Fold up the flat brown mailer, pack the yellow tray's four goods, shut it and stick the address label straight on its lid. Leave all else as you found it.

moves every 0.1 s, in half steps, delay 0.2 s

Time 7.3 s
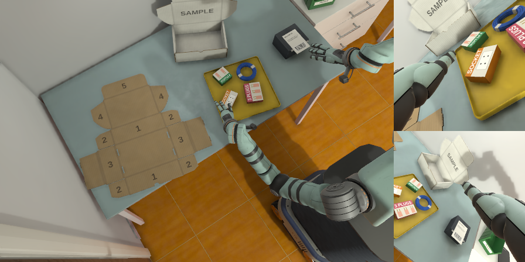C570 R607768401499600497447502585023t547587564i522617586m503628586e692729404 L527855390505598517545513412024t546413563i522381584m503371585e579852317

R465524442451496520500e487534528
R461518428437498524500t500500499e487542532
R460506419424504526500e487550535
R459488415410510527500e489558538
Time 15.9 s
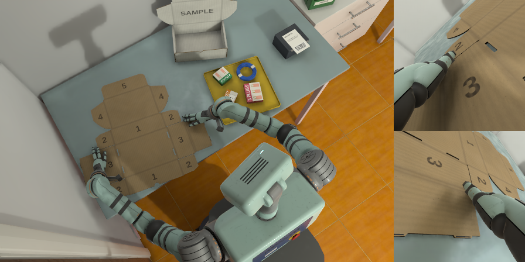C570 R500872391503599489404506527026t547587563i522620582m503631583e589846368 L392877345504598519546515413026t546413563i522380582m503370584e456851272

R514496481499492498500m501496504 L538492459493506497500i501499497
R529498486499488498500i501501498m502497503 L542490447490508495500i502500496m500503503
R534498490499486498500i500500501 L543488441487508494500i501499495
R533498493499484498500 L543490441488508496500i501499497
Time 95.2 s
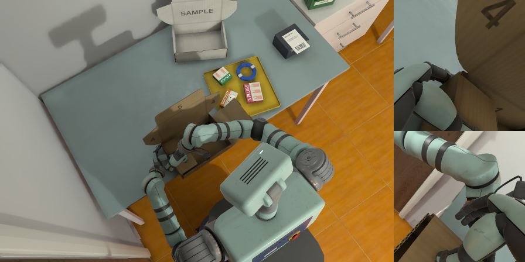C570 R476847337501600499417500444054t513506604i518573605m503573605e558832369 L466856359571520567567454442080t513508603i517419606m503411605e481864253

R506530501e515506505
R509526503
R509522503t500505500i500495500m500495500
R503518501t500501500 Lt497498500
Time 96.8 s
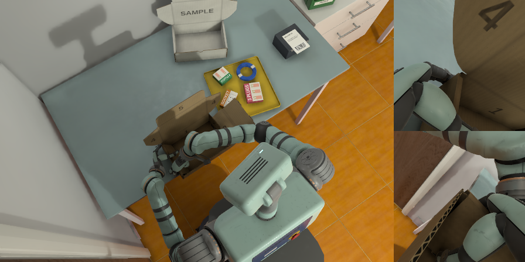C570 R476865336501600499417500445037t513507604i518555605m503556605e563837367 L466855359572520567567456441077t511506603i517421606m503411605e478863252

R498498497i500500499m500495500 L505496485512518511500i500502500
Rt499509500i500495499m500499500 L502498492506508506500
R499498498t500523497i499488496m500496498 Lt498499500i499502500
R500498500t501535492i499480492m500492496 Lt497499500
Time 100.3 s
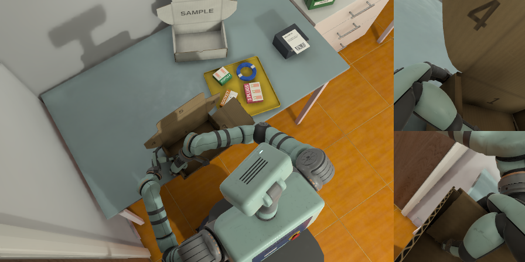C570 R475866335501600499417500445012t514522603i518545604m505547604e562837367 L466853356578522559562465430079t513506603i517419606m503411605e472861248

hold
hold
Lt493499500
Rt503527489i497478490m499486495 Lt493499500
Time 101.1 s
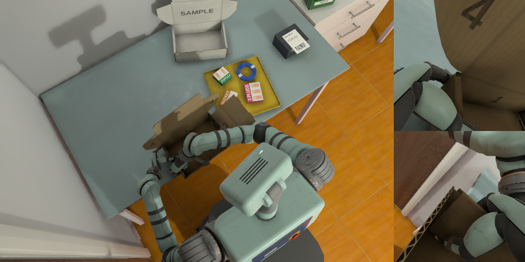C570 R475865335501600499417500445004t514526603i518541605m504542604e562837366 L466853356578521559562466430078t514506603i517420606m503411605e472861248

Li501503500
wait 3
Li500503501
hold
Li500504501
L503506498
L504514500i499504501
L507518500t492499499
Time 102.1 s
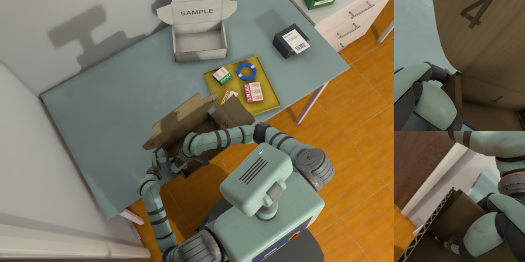C570 R475865335501600499417500445004t514525603i518541605m503542604e562837366 L466853356578521559562465430078t513506603i518420606m503411605e472861248

Rt503528487 L507520500
L506522498
L505524497t488500499
L507528496t484499499
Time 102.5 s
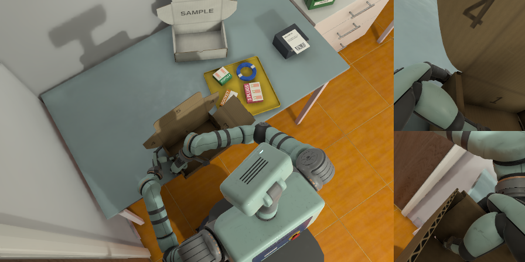C570 R475866335501600498417500445004t514525603i518540604m503541604e562837366 L467855357578521558562465430078t519505603i517420606m503411605e472861248

Rt503528488i498481490m501491495 L508532497t485498500i499503500
Rt501514496i499491496m500496498 L506530498t479497501
Rt500501500i500501500m500501500 Lt477497502i498501500
Rt500499500 Lt474495502
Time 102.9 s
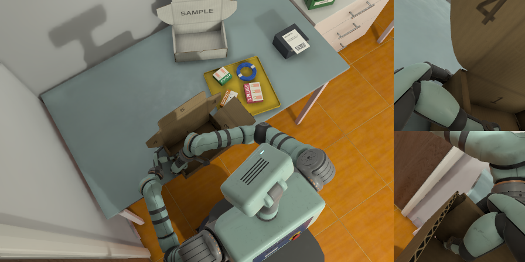C570 R476866335501600498417500445004t514524603i518540604m503541604e562837366 L468858357578522558562464430080t531508601i518421607m503411605e473862248

Ri499502500m500502500 Lt475494502
Rt500499499i500502500m500502500 L503520498507502503500t474494502
Rt500498499i500503499m500503499 Lt473495502
Rt500492500i500515500m501513500
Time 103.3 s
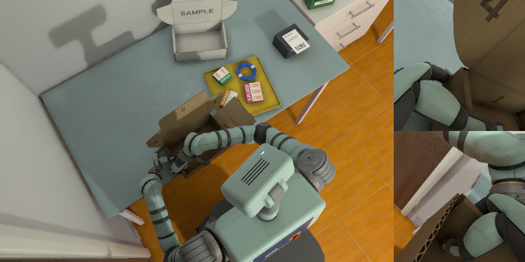C570 R476865335501600499417500445008t514522604i518542605m503543605e562837367 L468858357578522558562464431081t534509601i518420606m503411605e473862248

Rt500490501i500517501m501513501 Lt472495502i499501500
Rt499495501m501513501
Rt499500500
Rt500504500 Lt472494502
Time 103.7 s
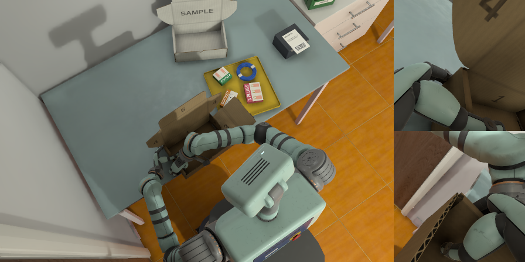C570 R476865336501600499417500445026t513516604i518554605m503554605e562837367 L468858357579523558562464430081t534509601i517420606m503411605e473861249

Rt500504500 Lt471495502
Lt471494502
hold
hold
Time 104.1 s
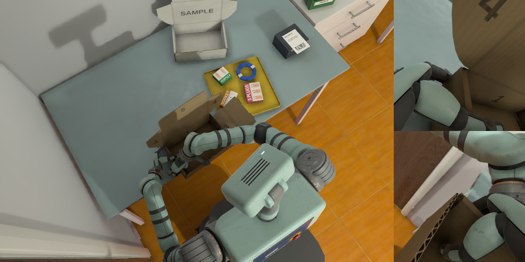C570 R476865336501600499417500445031t513517604i518560606m504560605e562837367 L468858357578523558562464430081t533510601i517420606m503411605e473862249

Lt470493501
hold
Lt470493500
Lt471494500
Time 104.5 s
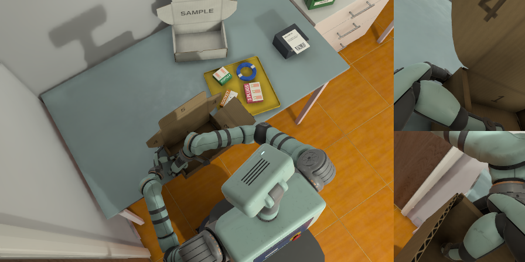C570 R476865336501600499417500445030t513518604i518560606m504561605e562837367 L468858357578523558562464430081t532510602i517420606m503411605e473861249

Li500502500
Lt472494501
hold
Lt472493501
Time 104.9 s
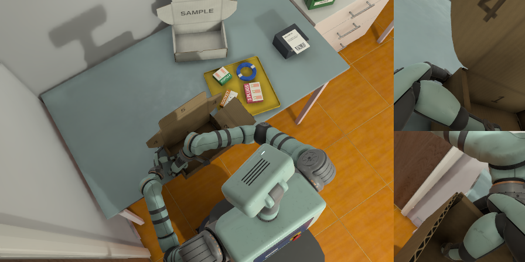C570 R476865335501600499417500445030t513518604i518560606m504561605e562837367 L468858357578523558562464430081t530509602i517420606m503411605e473862249

Lt472492501
Li500502501
R496498500 Lt471494501
hold
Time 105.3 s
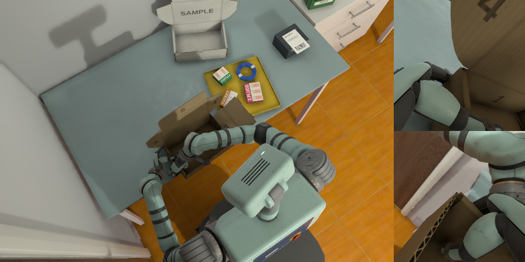C570 R476865335501600499417500445030t513518604i518560606m504561605e562837367 L468858357578523558562464430081t531510602i517421606m503411605e472861249

R497498499
hold
Lt471492501i500502500
hold
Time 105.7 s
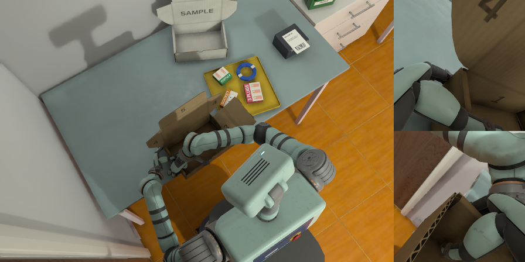C570 R475865335501600499417500445030t513518604i518560606m504561605e561837367 L468858357578523558562464430081t531511602i517421606m503411605e472861249

hold
Li500501500
hold
hold
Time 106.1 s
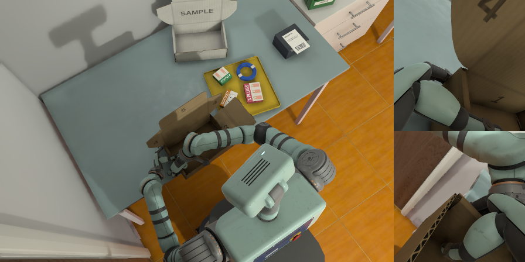C570 R475865335501600499417500445030t513518604i518560606m504561605e561837367 L468858357578523558562464430081t530510602i517421606m503411605e473862249

hold
Lt473493500
Lt473494500i500502500
Lt474494500
Lt474493501i499502501
Lt471492500i499502501
Lt472492500
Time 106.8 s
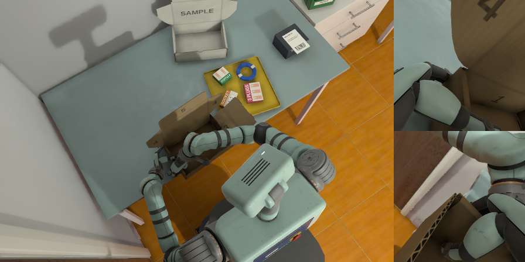C570 R475865335501600499417500445030t513518604i518560606m504561605e561837367 L468858357578523558562464430081t529510602i518421606m503411605e473862248

Lt473491501
Lt478491501
Lt479490501
Lt480489502i500502500
R492498498500498500500 L493516497507500500500t480491502
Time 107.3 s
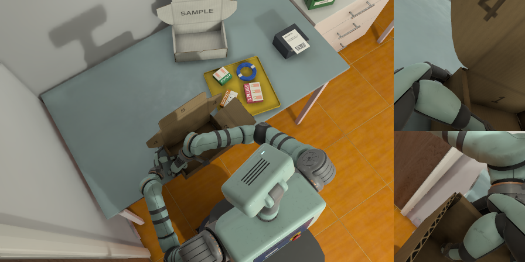C570 R475865335501600499417500445030t513518604i518560606m504561605e561837367 L468858357578523558562464430081t527516601i517421606m503411605e473862248

R479494497 L480512494507498500500t481492502i500501500
R471490495500496500500 L470508493t482492502
R468490495500496500500 L466504496506498501500t484491502i500496499
R477470498 L475502497t486491502i500491498
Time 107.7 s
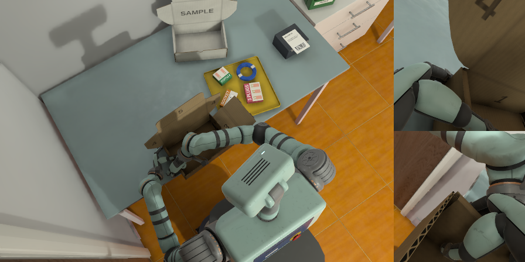C570 R473864335501600499417500444031t513517604i518560606m504561605e559836366 L466858356578523559563464431081t528515600i517422606m503411605e473862248

R494436502t499504500i500502500m500502500e487458528 Li500490498
R509418506t499498500i500508500m500507500e493442545 L499506498t488494501
R515418509t500490500i500513500m500512500
R532436527494510499500t500484500i500516500m500516500
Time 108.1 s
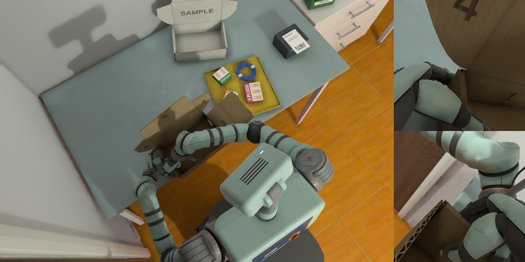C570 R469857335501600499418500443033t513516604i518561606m504561605e554830368 L461858355577522560564465431081t523511602i518414605m503411605e470861247

R554460551491520497500t500481500i500517500m500517500 L501506502503498501500
R571476566490526495500t500482498i500513499m500517500 Lt489496501
R578480573488530493500i500510498
R578482573487532494500
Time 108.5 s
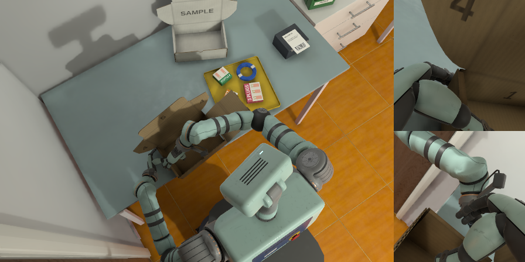C570 R476843341501600496414499449065t512501605i518579606m504578605e560822377 L461858355577522560564466431081t522510602i518411604m503411605e470861247

R578482573487532494500e592496528
R576484570487530494500e590494521
R573488569487530494500e589492516
R570490567483530496500e588494507
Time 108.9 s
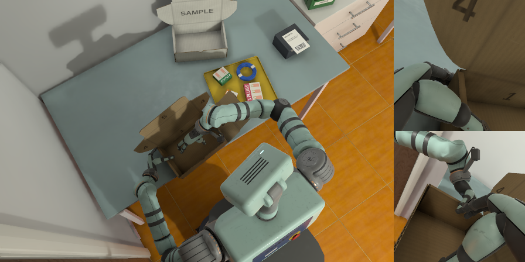C570 R493839356503599486404499471081t512490603i518589604m504589605e580821386 L461858355577522561564466431081t522512601i518411604m503411605e470861247

R566494562483530499500e587498498
R565496560483532499500e586498492
R565498560481532500500e582496490
R564498559481530500500t499495499e578496485
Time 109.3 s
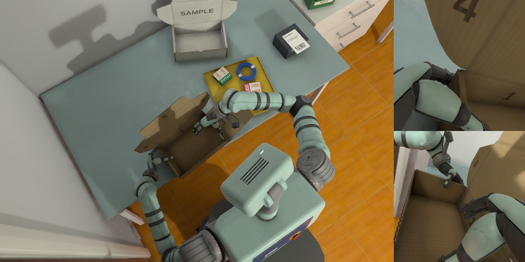C570 R508837370500597474400498493081t514493604i518589604m504589605e599820388 L461857356577522561564466431081t522512601i518411604m503411605e471861247

R564498559482530502500
R561496558482530502500t499496499
R560498556481530500500t500499500
R556498557482530502500t500501500
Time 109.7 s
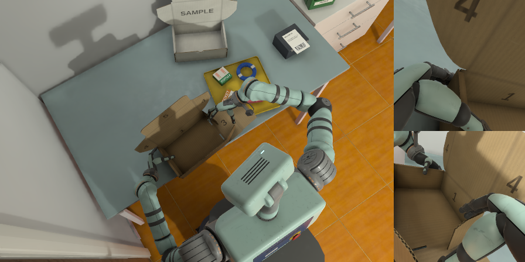C570 R522836383491592462402497518081t513489603i518589604m504590605e618819384 L461857356576522561564466431081t522512601i518411604m503411605e471861247

R551498560482532502500m499500500
R531502563483532504500
R509508566484530508500
R490512569485530510500e483526499
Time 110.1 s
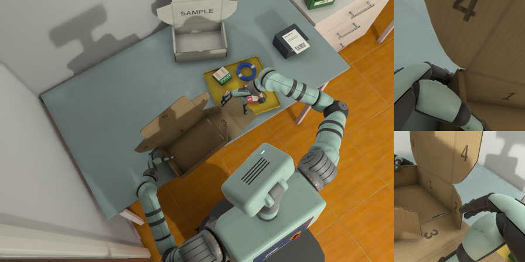C570 R534836396479586453409500541081t513489603i518589604m504589605e630816380 L461858356576522561564466431081t522512602i518411604m503411605e471861247

R479514571485532510500
R474516570485532510500
R472516571485530510500
R478510550491522508500
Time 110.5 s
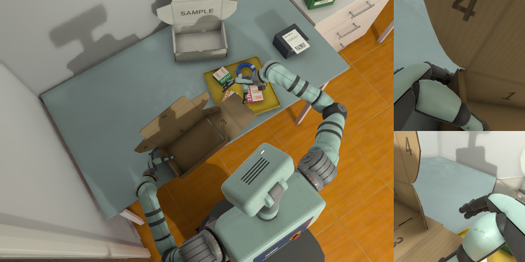C570 R533838412461577449421501561081t513489603i518589604m503589605e628819380 L461858356577522561564465431081t522512601i518411604m503411605e470861247

R487504520498512504500
hold
R499498498
hold
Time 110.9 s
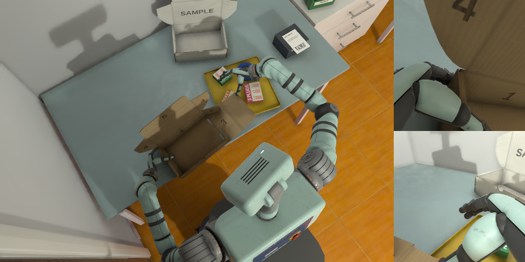C570 R529840423449570450432502573081t513489603i518589604m503589605e623822381 L461858356577522561564466431081t522512601i518411604m503411605e470861247

hold
hold
hold
hold
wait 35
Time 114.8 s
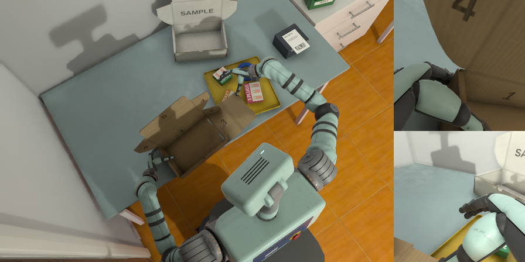C570 R529840423449571451432501573081t513489603i518589604m503589605e623822381 L461858356577522561564466431081t522512601i518411604m503411605e470861247

hold
hold
hold
hold
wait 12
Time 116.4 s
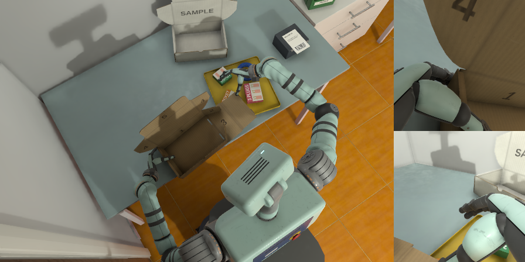C570 R529840423449571451432501573081t513489603i518589604m503589605e623822381 L461858356577522561564466431081t522512601i518411604m503411605e470861247

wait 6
R501496454508506490500
R503496410516512480500e556480483
R505494394517512479500e550476485
R500496397516512480500e531478492
